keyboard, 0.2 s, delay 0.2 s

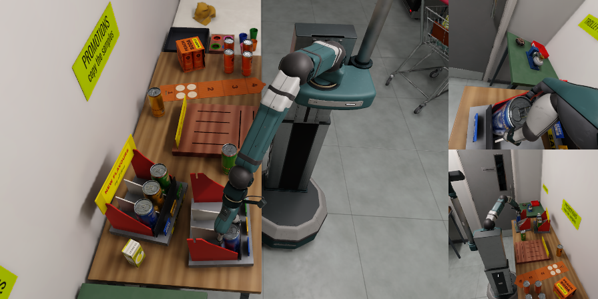R 11 1044 467, 15 99 4, -68 13 -72, 46, tips 17 4 124, 15 85 125, 6 45 63. Base. Camera 2110, 0 78 62, 100 1 0

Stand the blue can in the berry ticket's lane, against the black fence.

> r8 z4 index 0 2 0 middle 0 -1 3
